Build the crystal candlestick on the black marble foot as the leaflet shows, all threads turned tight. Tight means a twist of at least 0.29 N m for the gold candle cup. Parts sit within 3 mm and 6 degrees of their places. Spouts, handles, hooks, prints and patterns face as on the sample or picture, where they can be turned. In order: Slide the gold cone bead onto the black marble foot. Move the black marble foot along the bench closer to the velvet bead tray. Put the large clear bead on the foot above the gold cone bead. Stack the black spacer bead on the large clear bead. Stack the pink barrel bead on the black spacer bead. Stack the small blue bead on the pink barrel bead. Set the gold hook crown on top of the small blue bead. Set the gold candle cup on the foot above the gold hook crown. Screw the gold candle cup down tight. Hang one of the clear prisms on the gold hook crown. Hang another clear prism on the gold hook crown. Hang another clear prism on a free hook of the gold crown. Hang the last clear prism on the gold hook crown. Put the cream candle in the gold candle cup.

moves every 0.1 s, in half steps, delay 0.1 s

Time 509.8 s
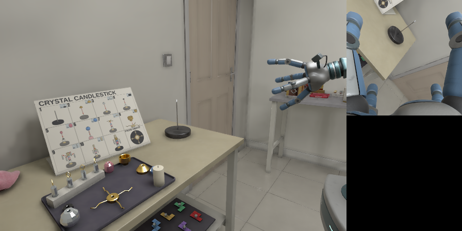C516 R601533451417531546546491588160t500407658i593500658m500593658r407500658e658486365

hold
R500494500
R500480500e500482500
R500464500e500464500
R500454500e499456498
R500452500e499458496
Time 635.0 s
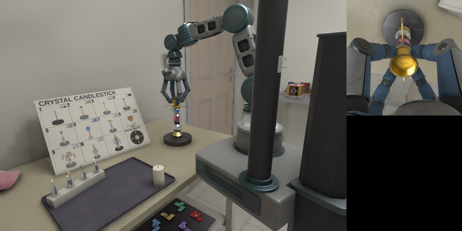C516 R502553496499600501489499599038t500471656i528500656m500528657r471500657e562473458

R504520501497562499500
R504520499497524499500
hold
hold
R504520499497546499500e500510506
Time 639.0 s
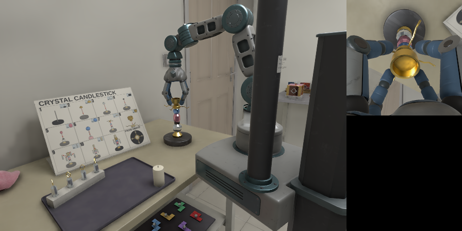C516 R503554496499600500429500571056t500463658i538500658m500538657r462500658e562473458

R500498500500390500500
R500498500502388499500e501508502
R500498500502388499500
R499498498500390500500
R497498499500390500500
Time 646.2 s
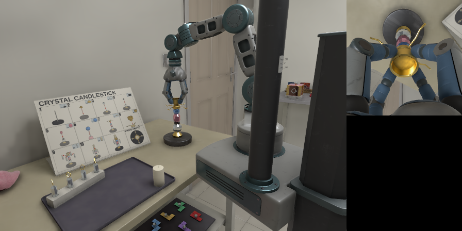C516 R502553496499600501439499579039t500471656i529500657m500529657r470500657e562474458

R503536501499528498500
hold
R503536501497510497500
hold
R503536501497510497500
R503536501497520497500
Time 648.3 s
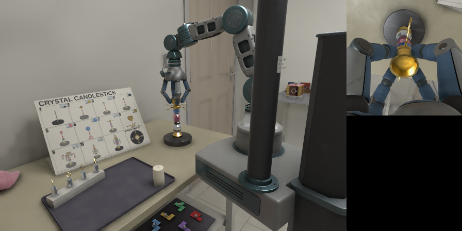C516 R502554496499600500479500598040t500471656i529500657m500530657r470500657e563474458

Rt500496500i504500500m500504500r495500500
Rt500491500i509500499m500508500r491500499
Rt500491501i510500500r492500500
Rt500494501i507500500
Ri503500501
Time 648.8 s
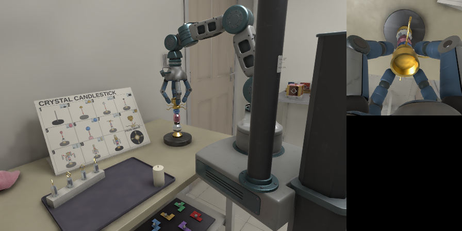C516 R503553496500600500482500598056t500462657i537500657m500537657r462500657e563474458

R498496501
R496478495
R489458487
R471450463504494507500
R453454442506490513500
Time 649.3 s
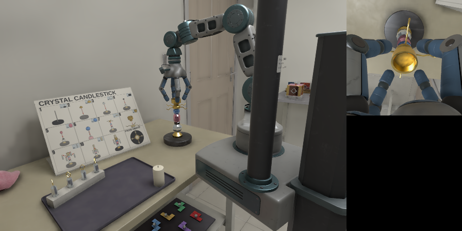C516 R501549495499600500482500598060t500460657i541500658m500540657r460500657e563473458

R443470424508488516500
R441488423508490516500
R449498437504492513500
R464500455503494509500
R482502478502496506500
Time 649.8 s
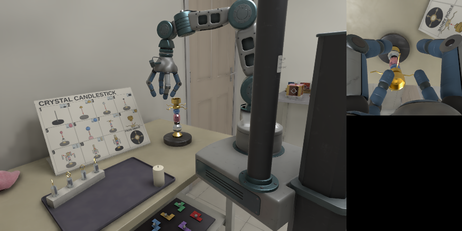C516 R487542478487599506474491596060t500460657i541500658m500540657r460500657e564471451

R496502493
R500500500
hold
Rm500501501
Rt500492503i511500502m500508503r487500503
Rt500475505i541500502m500525505r465500505
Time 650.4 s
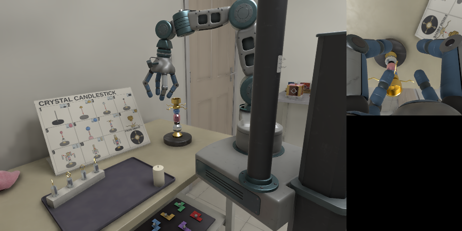C516 R485542475484598506472489596060t500460657i541500658m500540657r460500657e564471451

Rt500459503i561500495m500542503r436500493
Rt500458498i568500482m500544498r435500485
Rt500470495i544500483m500534495r452500482
Rt500484496i525500486
Ri515500489r488500491
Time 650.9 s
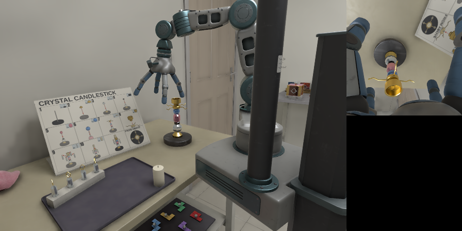C516 R485542475484599506472489596159t500411659i612500647m500589659r388500648e564471451

Ri509500493r492500494
R499502496498498501500t500506500i506500495m500494500r493500493
R489506485496494501500t500512500m500488500
R474512473496488501500t500511500m500488500
R454522452494484502500t500511500m500489500
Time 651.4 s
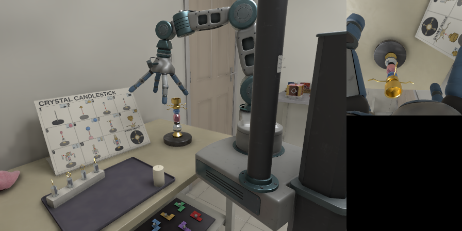C516 R484543474483599505471490595156t500413658i623500639m500588658r377500639e564471451

R440534434494482500500t500511500m500489500
R435540425492478501500t500511500m500489500
R432540422491476503500t500510500m500489500
R432538423491478505500t500510500m500489500
R432540423491478505500t500511500m500489500
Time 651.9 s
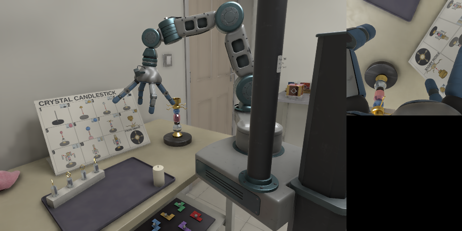C516 R469551457483598496454496589123t500430658i624500638m500571658r376500638e550473451

R432540423491478505500t500511500m500489500e435526494
R432540423491480505500t500511500m500489500
R432540423492480507500t500511500m500488500
R432540423492478507500t500512500m500488500
R432540423492476507500t500512500m500488500
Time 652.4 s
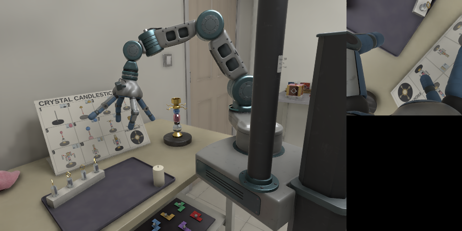C516 R450562436481597485438500578091t500446658i624500638m500556658r376500638e532479449

R433540425491476509500t500513500m500488500
R434544429492478509500t500513500m500487500
R443546437492482509500t500514499m500487499
R460544454494486506500t500514499m500487499
R478538478496490506500t500508500m500487500e473530496
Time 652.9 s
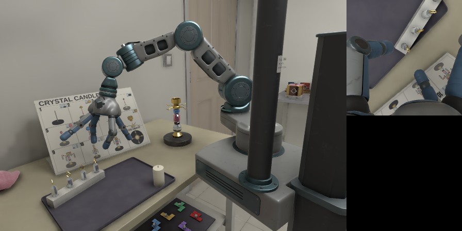C516 R432574415479594473422501563049t500468658i624500638m500536658r376500638e511489444

R491522492t500505500m500489500
Rm500498500
R500500500t500507498i498500501m500494497r502500501
Rt500502499i500500499m500498499r500500499
R499504504t500504499i498500501m500492498r502500502
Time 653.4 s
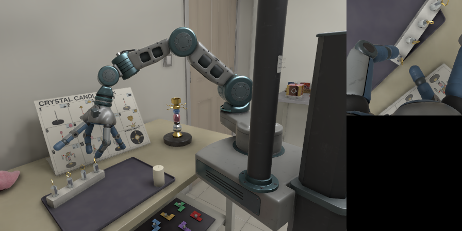C516 R430578413478593471421500561031t500476657i624500639m500526657r376500638e510492444

R497516509500502500500t500502499i495500505m500492498r505500505
R492532515500504500500t500502499i495500504m500495499r506500505
R492546513t500499500i502500499m500502501r499500499
R496552506t500497502i504500496m500505503r496500496
R500548500
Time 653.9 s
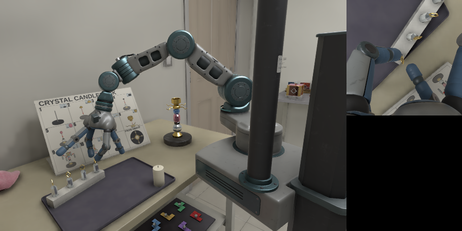C516 R429584416478593472422500562020t500480656i620500642m500518655r381500643e507494444

R502540499r497500497
R503524501
R500508500m500501500
hold
R500500500t500507500m500494500
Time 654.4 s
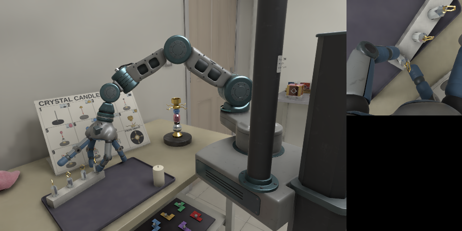C516 R429593416477593472422500562027t500477658i624500638m500523658r376500638e505498444

Rt500504499m500497499
Ri498500501m500496499r502500502
Rt500505500i500500499m500495500r499500500
Rt500504500i500500499
hold
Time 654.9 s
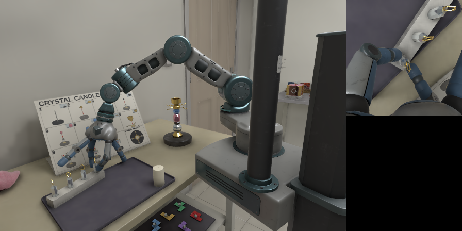C516 R429593416477593472422500562016t500483657i623500639m500518657r376500638e505498444

Ri501500500m500499499
Rt500502499i500500501m500497498r502500502
R500498500t500503499i498500502m500496498r504500503
R500486500i494500506r504500504
R503468501i495500504r504500503
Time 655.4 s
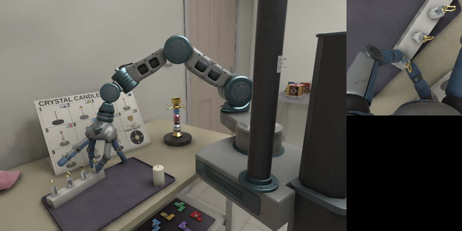C516 R429593416477593472422500562013t500484657i623500639m500517657r378500640e505498444

R508444506501508497500i495500504r505500504
R521430512501516497500i499500501r504500503
R547436527501520497500
R571450544501522497500i499500501r502500502
R585466552501524497500i499500500
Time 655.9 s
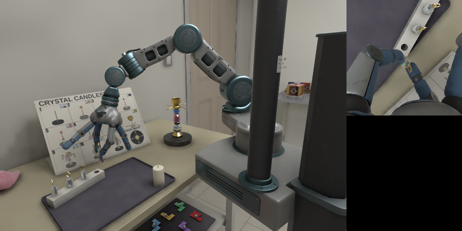C516 R436578420476594475429500571013t500485657i619500643m500517658r383500644e514489445

R590478554501524497500i501500499e595466515
R590482554501522497500
R590482556501522497500i498500501r499500499
R590484554501522497500
R590484556501522497500
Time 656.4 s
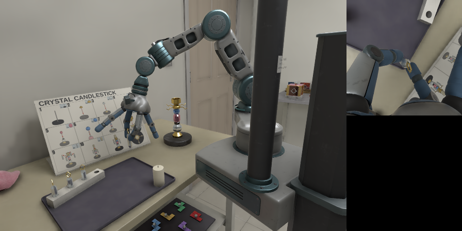C516 R459572434472594482446500584013t500485657i618500643m500517658r384500645e539479449

R590482556502520499500r501500500
R590484554500520500500
R590484554499520498500
R590484554499520498500
R590484556501522497500
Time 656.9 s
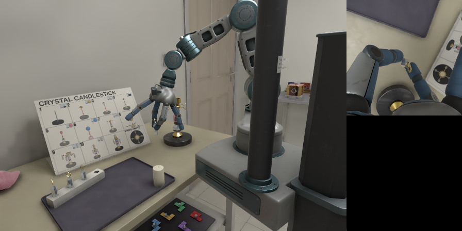C516 R484568449469594488463500593013t500485657i616500645m500517658r384500645e564472449

R590482556502522499500
R590482556500524500500
R590484554498524501500
R589486557498524501500
R583488561500522500500
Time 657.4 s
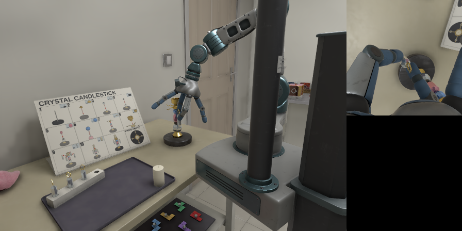C516 R508563464466594495484500599013t500485657i616500645m500517658r384500645e587470443

R566496566501524502500
R545506571501522502500
R513514559500516500500
R490516541500508500500
R485510520
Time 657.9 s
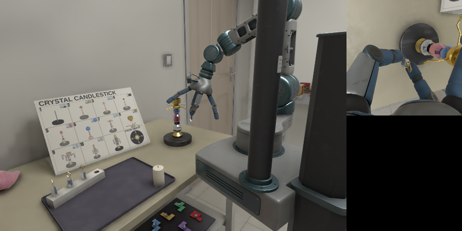C516 R520564480464593501502500600013t500485657i616500645m500517658r384500645e593469440

R494504506
hold
hold
R494500502500502500500
R491498505500504500500
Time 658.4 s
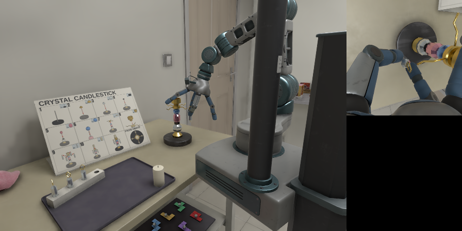C516 R519565482464593501502500600013t500485657i616500645m500517658r384500645e591470442

R485500511
R482502515
R482506515
R485510513
R491514509
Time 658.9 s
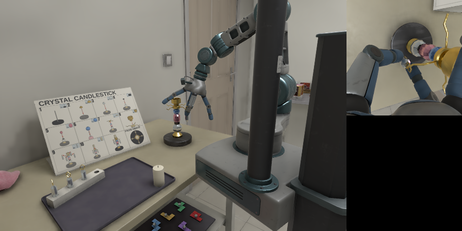C516 R514566485464593501504500600013t500485657i616500645m500517658r384500645e587470445

R494514506t500501500
R497510503m500499500
Rt500499500m500501500
R500502500t500497500m500504500
Rt500495500m500505500
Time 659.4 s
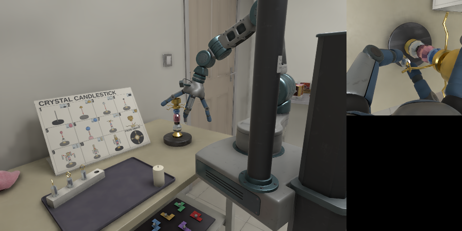C516 R513568486464593502504500600016t500483658i616500645m500518658r384500645e585470448

Rt500494500i504500497m500505500r496500497
Ri506500496m500503500r494500496
Ri506500496
R507498496i505500496r495500496
R523492488i503500497
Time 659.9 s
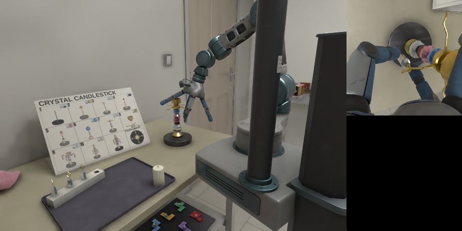C516 R513568486464593502504500600026t500477658i621500641m500523658r379500641e585470448

R537482471t500499500m500501500r498500498
R535466448499496498500
R515458430501494497500r499500499
R476458422501492496500
R443464424501490496500
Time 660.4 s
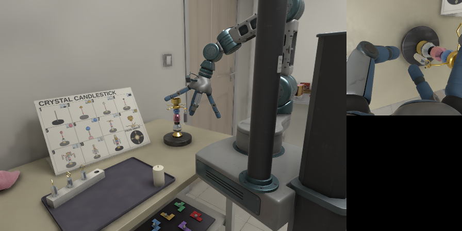C516 R518560472465594501501499600028t500476658i624500639m500523658r376500639e596469437

R422470431501490496500e470500518
R417474433501490496500
R418480430501490496500
R413486434499490498500
R413490436499490498500
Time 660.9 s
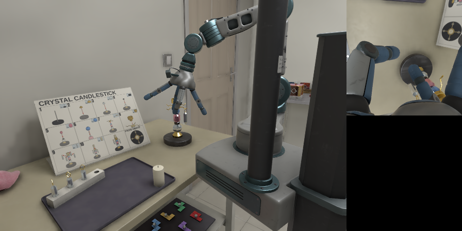C516 R496554454469595499492499600028t500476658i624500639m500524658r376500638e584470444

R417492433501490497500
R417498433501492497500
R415502434499492498500
R415504434499490498500
R415506434501490497500
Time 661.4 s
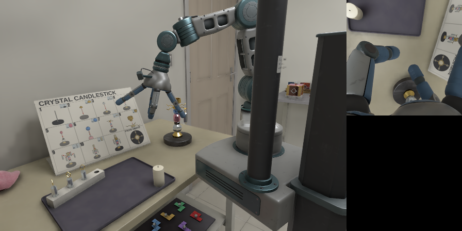C516 R476553438472596497484499599028t500476658i624500639m500524658r376500638e566471446

R417510433502492499500
R417512433500492500500
R417516435499490498500
R417520435501490497500
R417526435500492500500e411538466
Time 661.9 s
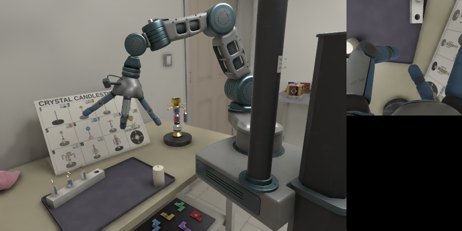C516 R451557419476597495475499597028t500476658i624500639m500524658r376500638e535477440

R420528436500492500500
R420532438499490498500
R418536439499490498500
R420542438500492500500
R425544441500494500500
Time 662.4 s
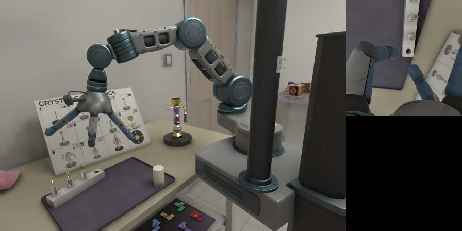C516 R430566402479598493467499595028t500476658i624500639m500524658r376500638e510488430

R431548445500492500500
R441548454500492500500
R460542469500494500500
R478532484498496501500
hold
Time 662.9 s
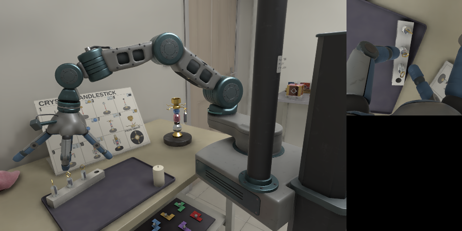C516 R417577392481598493462500593028t500476658i624500639m500524658r376500638e495497422

R498504501
hold
hold
R499516511
R497534518
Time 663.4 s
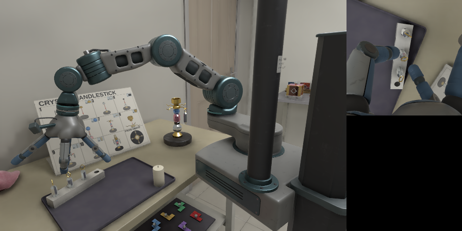C516 R416579392481598492462500592028t500476658i624500639m500524658r376500638e494499422

R499546515e494524506
R500550506
R502548499
R500542500
R500524500
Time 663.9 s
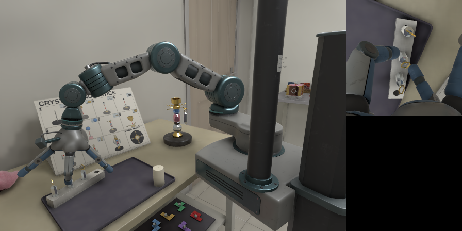C516 R416591394481598492462500592028t500476658i624500639m500524658r376500638e493504423

R501508502
hold
R500500500t500507500m500493500
Rt500505499m500497499
Rt500503498i499500501m500496498r501500501
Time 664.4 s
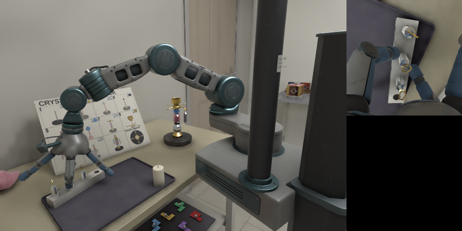C516 R416593394481598492462500592023t500479658i624500639m500521658r376500638e492505423

Rt500506500i501500499m500494500r500500499
Rt500504500m500496500
Ri501500499m500497501r499500499
Rm500499499
Ri498500502m500497498r501500501
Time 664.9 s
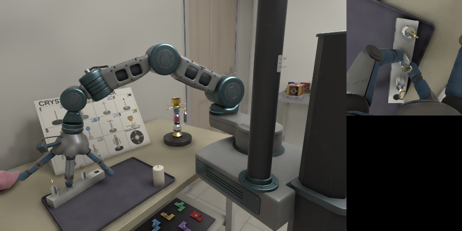C516 R416593394481598492462500592014t500484658i624500638m500517658r376500638e492505423

R500498500t500502499i497500503m500496498r504500504
R500484500i496500503r506500505
R501466502500498500500r505500505
R503442514502492499500i498500502r504500503
R504426532502484499500i496500503r503500503
